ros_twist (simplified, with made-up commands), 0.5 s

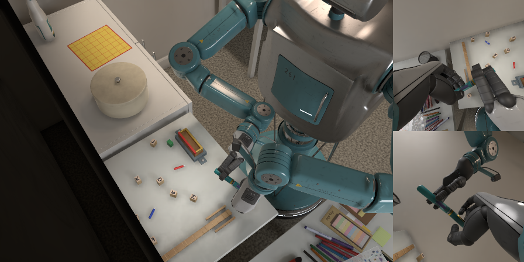R 540 46 203, 85 4 -53, 49 29 82, 17, tips 17 24 107, 18 69 108, 7 43 69. L 513 111 197, -47 -32 -82, -80 -23 55, 8, tips 11 -40 122, 24 -61 126, 7 -64 126. Base. Camera 833 294 1020, -36 -41 -84, -73 68 -2

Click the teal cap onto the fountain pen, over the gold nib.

right_twist: {linear: {x: -0.027, y: -0.017, z: 0.024}, angular: {x: 0.00, y: 0.00, z: 0.00}}
right_gripper: {position: 0.017}
right_thumb: {thumb_x: 0.000, thumb_y: 0.000, thumb_z: 0.000}
right_index: {index_x: 0.000, index_y: 0.000, index_z: 0.000}
right_middle: {middle_x: -0.002, middle_y: 0.000, middle_z: 0.006}
left_twist: {linear: {x: 0.000, y: 0.000, z: 0.000}, angular: {x: 0.00, y: 0.00, z: 0.00}}
left_gripper: {position: 0.000}
left_thumb: {thumb_x: 0.000, thumb_y: 0.000, thumb_z: 0.000}
left_index: {index_x: 0.000, index_y: 0.000, index_z: 0.000}
left_middle: {middle_x: 0.000, middle_y: 0.000, middle_z: 0.000}
cmd_vel: {linear: {x: 0.000, y: 0.000}, angular: {z: 0.000}}
